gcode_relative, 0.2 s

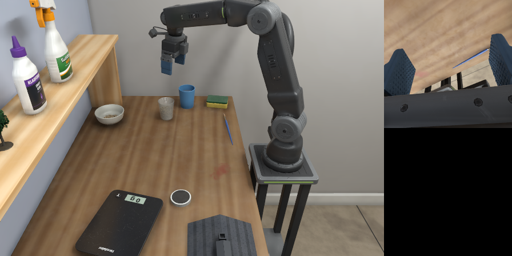R 366 -280 266, 9 -5 -99, -41 -91 1, 94. Camera 296 791 698, 0 -83 -55, -100 0 0

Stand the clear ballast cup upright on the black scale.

G91 G1 X10.7 Y-22.4 Z-39.8 A-0.8 B-1.5 C-6.2 S94.0
